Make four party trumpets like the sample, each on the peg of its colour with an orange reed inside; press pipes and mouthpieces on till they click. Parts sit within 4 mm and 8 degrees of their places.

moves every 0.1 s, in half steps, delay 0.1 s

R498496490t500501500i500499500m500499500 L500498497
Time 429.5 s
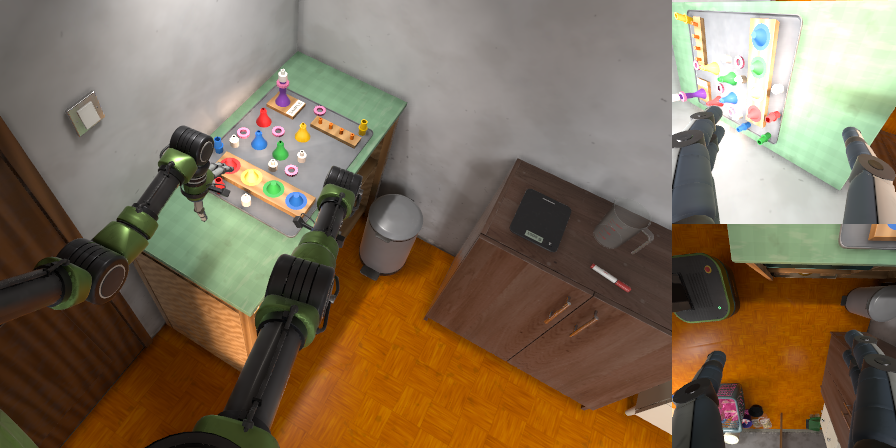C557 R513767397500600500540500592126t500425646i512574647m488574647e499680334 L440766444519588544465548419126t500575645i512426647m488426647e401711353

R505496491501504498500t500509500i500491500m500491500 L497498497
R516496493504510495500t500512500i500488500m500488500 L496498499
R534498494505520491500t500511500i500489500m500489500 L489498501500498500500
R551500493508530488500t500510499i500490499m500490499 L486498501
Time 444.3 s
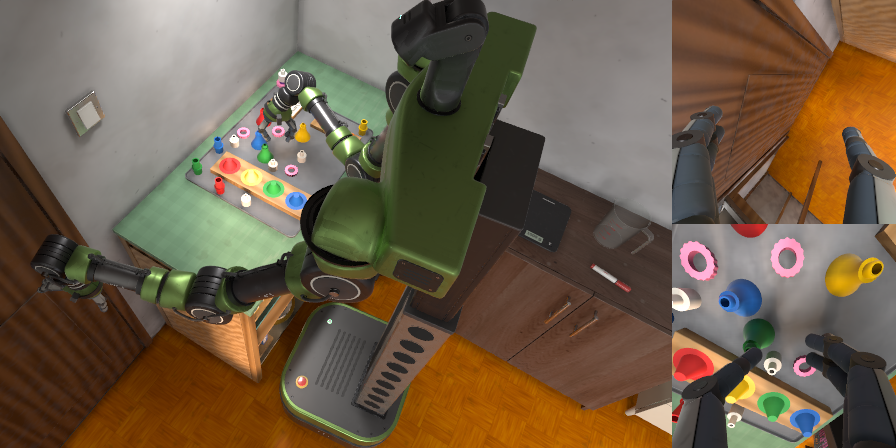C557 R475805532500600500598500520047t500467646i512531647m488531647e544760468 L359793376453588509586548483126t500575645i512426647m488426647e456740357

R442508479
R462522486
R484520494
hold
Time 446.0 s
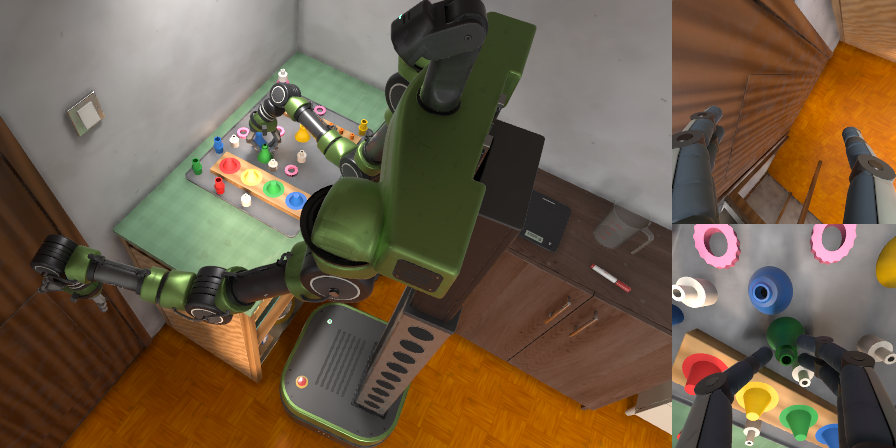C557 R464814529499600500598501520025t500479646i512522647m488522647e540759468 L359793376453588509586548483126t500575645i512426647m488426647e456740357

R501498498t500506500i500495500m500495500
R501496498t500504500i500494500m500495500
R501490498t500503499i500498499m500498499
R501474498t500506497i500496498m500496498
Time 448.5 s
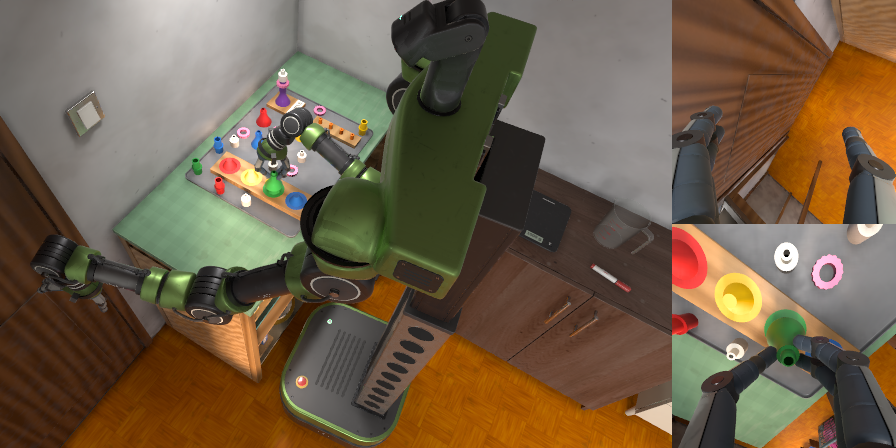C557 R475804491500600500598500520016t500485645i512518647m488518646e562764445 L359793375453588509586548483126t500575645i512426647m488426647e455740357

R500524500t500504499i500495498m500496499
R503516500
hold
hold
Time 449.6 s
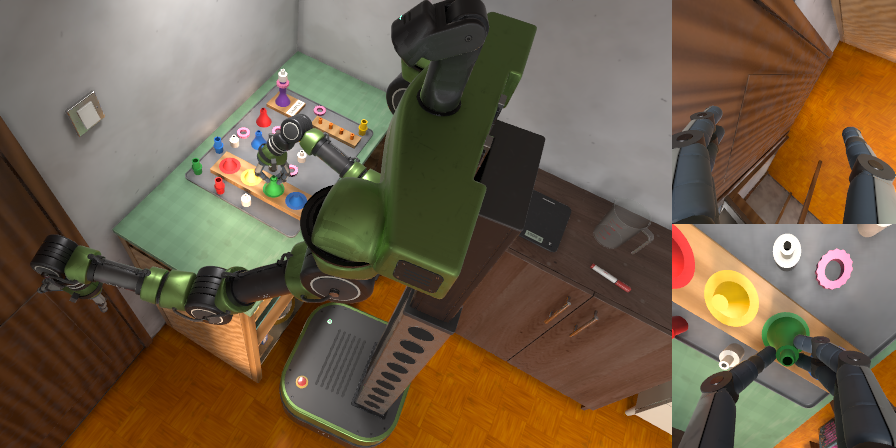C557 R474809491499600500598501520019t500483646i512519647m488518647e563764445 L359793375453588509586548483126t500575645i512426647m488426647e455740357

R502478501t500487500i500512500m500512500
R503466505t500486500
R509462523
R517464545i500503500
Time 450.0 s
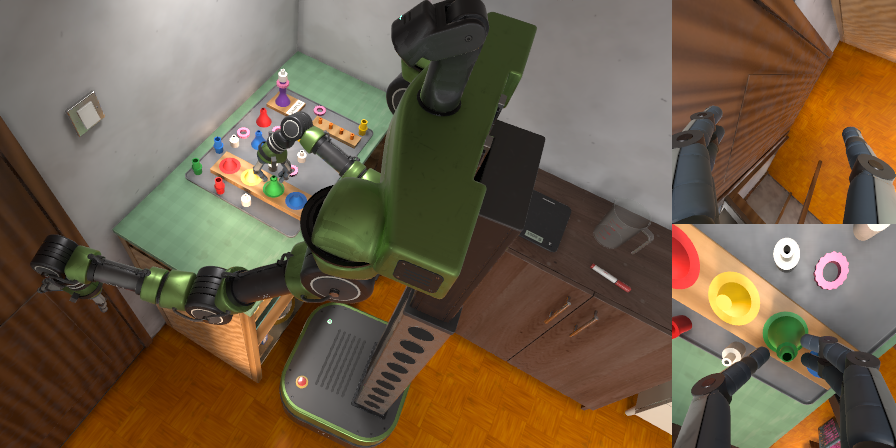C557 R475806491499600500598501520038t500473646i512528647m488528647e562764445 L359793375453588509586548483126t500575645i512426647m488426647e455740357

R526472574
R535480598
R538486613
R541490619
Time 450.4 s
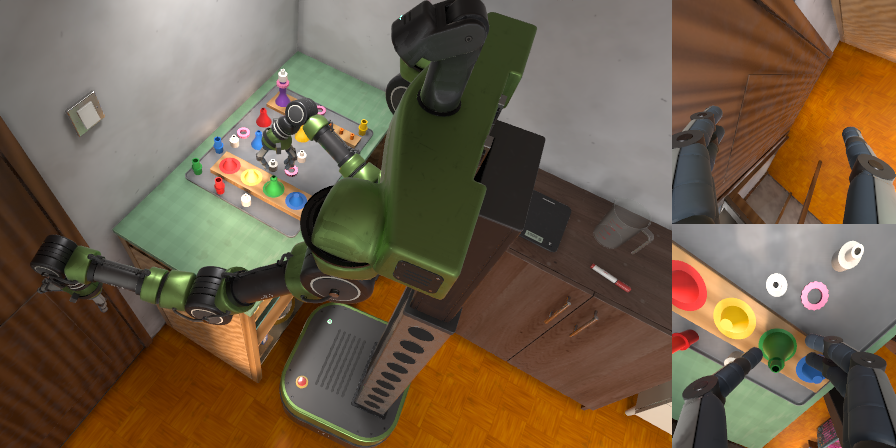C557 R478801502499600500598501520047t500467646i512531647m488531647e558764448 L359793375453588509586548483126t500575645i512426647m488426647e455740357

R540494620
R541496619501498498500
R542500620
R542502620
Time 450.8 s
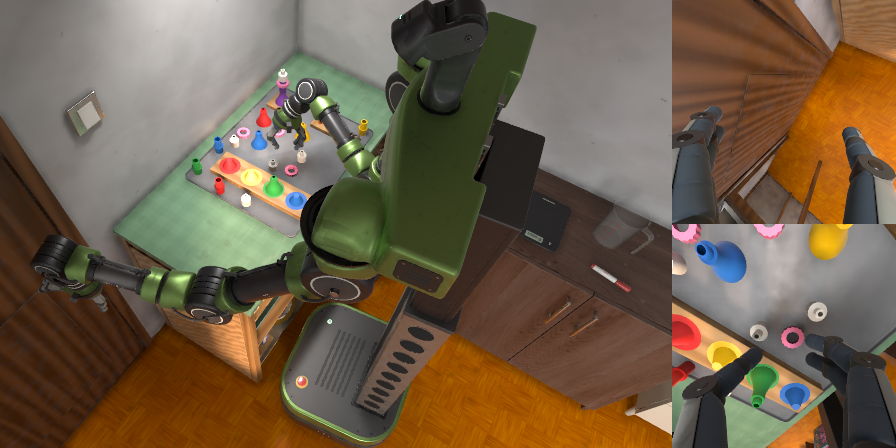C557 R485800522499600499598501520047t500467646i512531647m488531647e552763458 L359793376453588509586548483126t500575645i512426647m488426647e455740357

R541506619
R539510615
R535514604
R531518587501500498500
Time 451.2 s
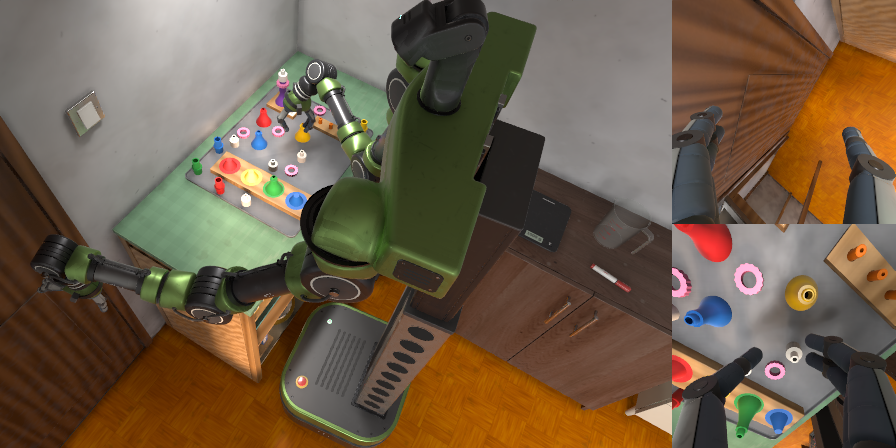C557 R492801543500600499598501520047t500467646i512531647m488531647e548760471 L359793376453588509586548483126t500575645i512426647m488426647e456740357

R520522559
R513524534
R507518514
hold
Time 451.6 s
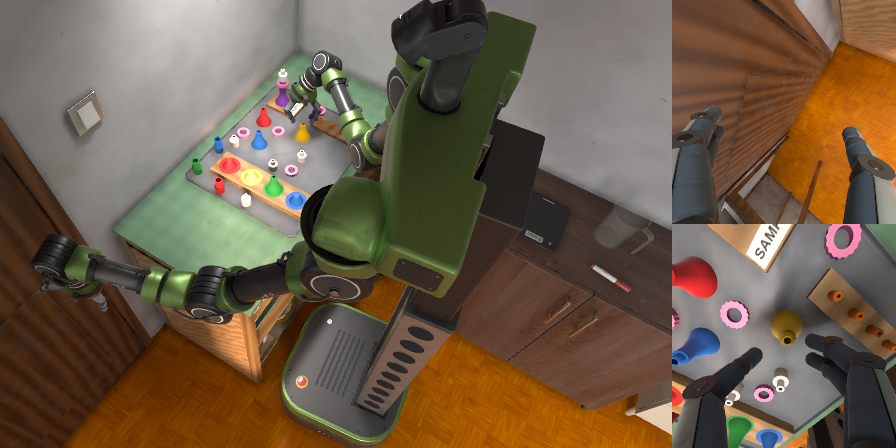C557 R496805555500600499598500521047t500467646i512531647m488531647e546757480 L359793376453588509586548483126t500575645i512426647m488426647e456740357

hold
hold
R501512496t500505499i500496500m500496500
R501526496500502500500t500506499i500495500m500495500
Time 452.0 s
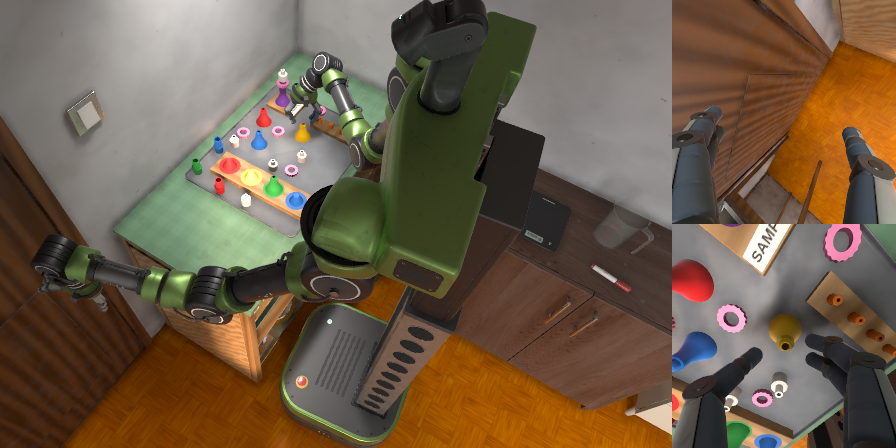C557 R496806556500600500598500520047t500467646i512531647m488531647e546757480 L359793376453588509586548483126t500575645i512426647m488426647e456740357

R501538496i500495500m500495500
R501538496t500505500i500495500m500495500
R503530497t500504500i500495500m500495500
R501520498t500504500i500495500m500495500
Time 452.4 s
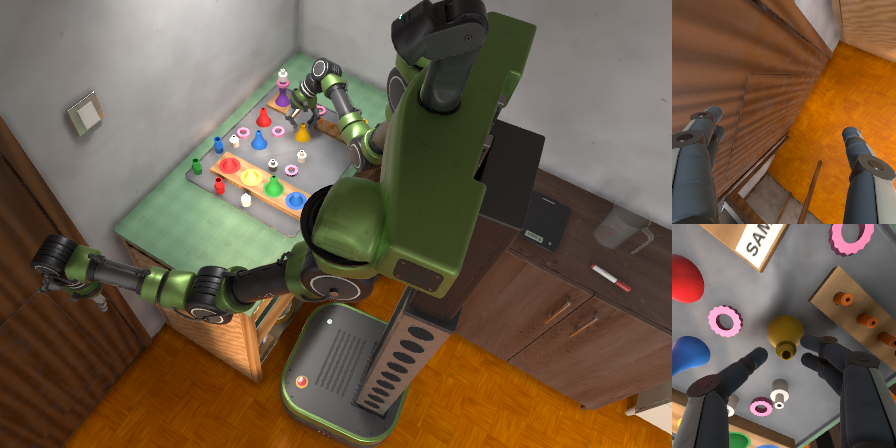C557 R496813556500600499598500520034t500474645i512525647m488525647e546757479 L359793376453588509586548483126t500575645i512426647m488426647e456740357

Rt500504500i500495500m500495500
R501502498t500504500i500495500m500495500
Rt500504500i500495500m500495500
Rt500504500i500495500m500495500
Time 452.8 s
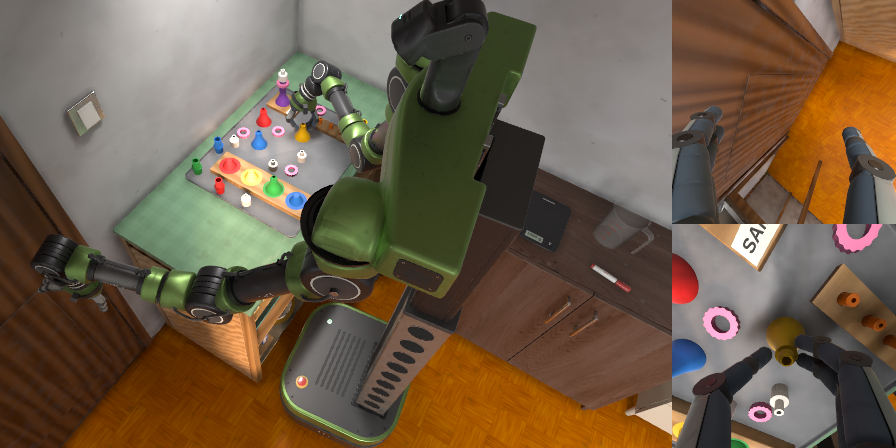C557 R496815556500600500598500520024t500479645i512520647m488520647e546757479 L359793376453588509586548483126t500575645i512426647m488426647e456740357

R501496498t500504500i500495500m500495500
R500492497t500504500i500495500m500495500
R498480493t500499500i500499500m500495500
R490468484t500501499i500498499m500499499
